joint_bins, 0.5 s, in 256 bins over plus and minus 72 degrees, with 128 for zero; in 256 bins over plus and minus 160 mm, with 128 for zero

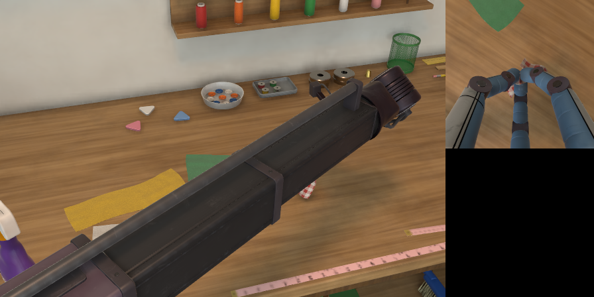R joints 16 215 213 37 -90 25, 924 -94 926, 16 58 -80, 78 -57 -26, 0, tips 0 -7 148, 7 4 148, -6 5 148. Torso joints 642. Camera 84 -362 1580, 69 39 -60, 49 -87 0

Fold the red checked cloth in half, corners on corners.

130 125 125 136 127 132 89 128 128 128 128 128 128 128 128 128 128
